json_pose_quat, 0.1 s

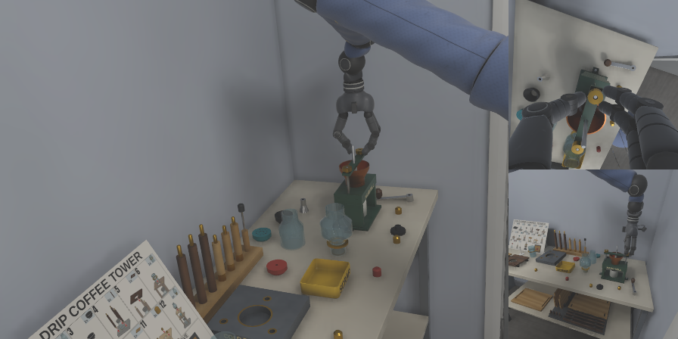R 374 -969 989, -1 0 -100, -99 15 1, 25, tips 0 -24 176, 15 26 179, -15 20 178. Base. Camera 506 687 1620, 11 -92 -37, -99 -6 -13
{"arm": {"position": [0.374, -0.969, 0.989], "rotation": [0.003, 0.651, -0.759, -0.006], "gripper": 0.025, "thumb": [0.000, -0.024, 0.176], "index": [0.015, 0.026, 0.179], "middle": [-0.015, 0.020, 0.178]}, "base": [0.000, 0.000, 0.000]}

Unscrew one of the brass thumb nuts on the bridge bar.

{"arm": {"position": [0.374, -0.970, 0.988], "rotation": [0.005, 0.456, -0.890, -0.002], "gripper": 0.023, "index": [0.015, 0.022, 0.178], "middle": [-0.015, 0.019, 0.178]}}
